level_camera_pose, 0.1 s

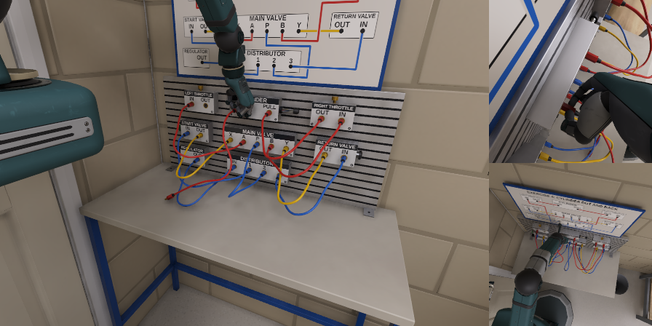R -30 188 860, -37 74 57, 71 62 -34, 2, tips 16 35 106, 19 58 107, 7 46 63. Camera 466, 1 39 92, 100 -2 0
R493547465463574557571562466002t500500500i500500500m500500500

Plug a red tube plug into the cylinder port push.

R493547465463573557571562466000t503511494i502489493m500499499
